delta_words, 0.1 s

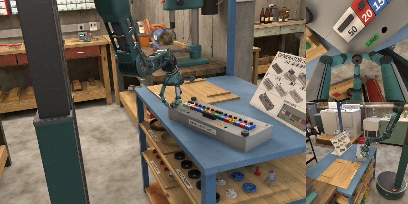R 65 495 1342, -5 100 -7, -60 -9 -79, 34, tips 0 -25 152, 22 13 152, -22 13 153. Base. Camera 576, -2 34 94, 100 6 0

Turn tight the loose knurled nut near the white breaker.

R near 1 tipaway 0 close 1t500501500i499499500m502499500 B500500500
